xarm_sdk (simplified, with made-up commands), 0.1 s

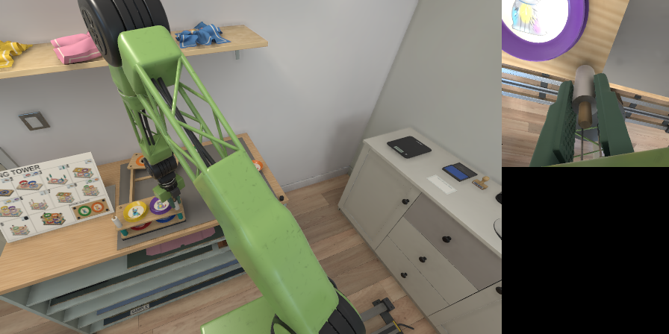R 684 223 126, 0 0 -100, 47 -88 0, 19. Base. Camera 16 163 921, 66 -28 -69, -39 -92 0
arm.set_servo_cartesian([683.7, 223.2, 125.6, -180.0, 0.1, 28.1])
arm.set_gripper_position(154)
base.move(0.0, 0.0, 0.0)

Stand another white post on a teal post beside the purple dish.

arm.set_servo_cartesian([683.8, 223.2, 115.6, -180.0, 0.1, 28.1])
arm.set_gripper_position(72)
base.move(0.0, 0.1, 0.0)
